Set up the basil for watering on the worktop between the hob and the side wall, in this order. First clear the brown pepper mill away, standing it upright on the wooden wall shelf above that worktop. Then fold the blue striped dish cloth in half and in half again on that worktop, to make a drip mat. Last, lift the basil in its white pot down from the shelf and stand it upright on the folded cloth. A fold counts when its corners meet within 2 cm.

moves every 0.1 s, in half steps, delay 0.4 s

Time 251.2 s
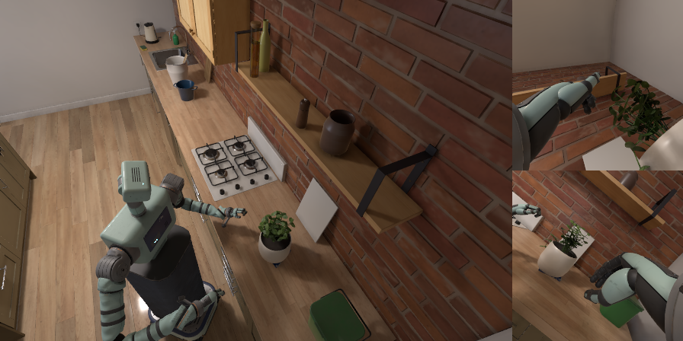C547 R469833365539583540574446540014t513526605i518553605m503553605e368828312 L498842478593506464497600507000t554420567i519449577m504448581e387852512

R564542547501508498500
R563542549500506500500
R563544549498506499500
R566544548498506499500
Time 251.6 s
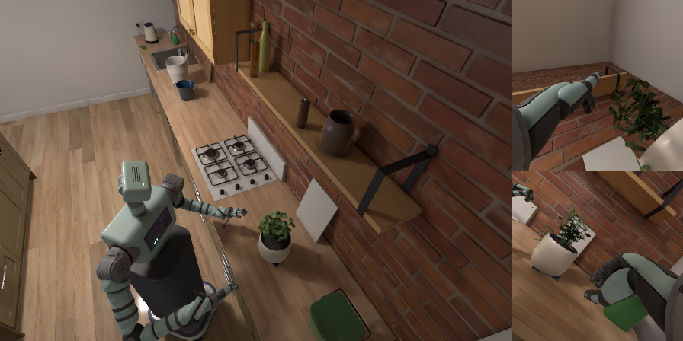C547 R485845377541583538576446537014t513526605i518553605m503553605e384838327 L498842478593506464497600507000t554420567i519449577m504448581e387852512

R566544546500508500500
R562542546500508500500
R557538542
R550534538500504500500e550480538
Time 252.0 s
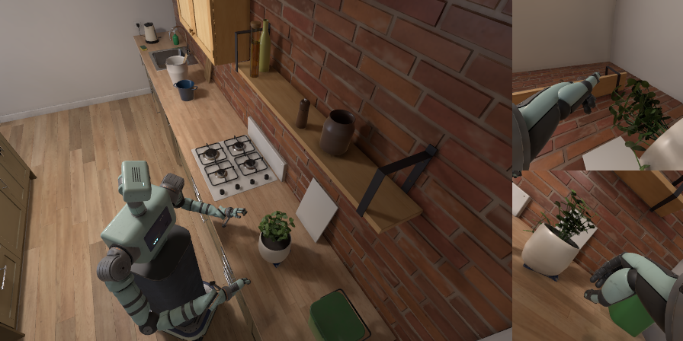C547 R498854387542583537577446534014t513526605i518553605m503553605e393841336 L498842478593506464497600507000t554420567i519449577m504448581e387852512

R537526526501506498500e539482527
R524516515
R511504506
R500500500
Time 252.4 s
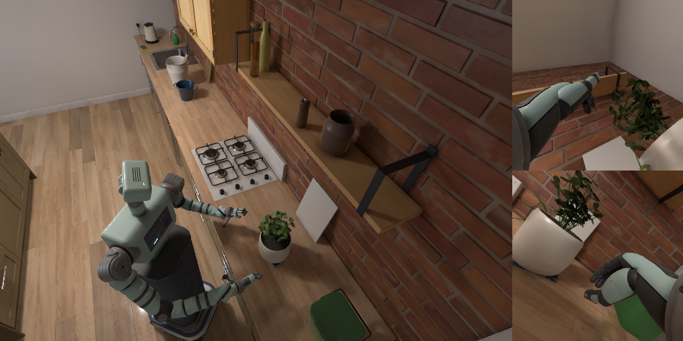C547 R512863397543583535578446531014t513526605i518553605m503553605e405839348 L498842478593506464497600507000t554420567i519449577m504448581e387852512

hold
hold
R495494496t500497500i500503500m500502500 Li500496504m500495505
R492492493t500492500i500508500m500508500 Li501487511m500482512
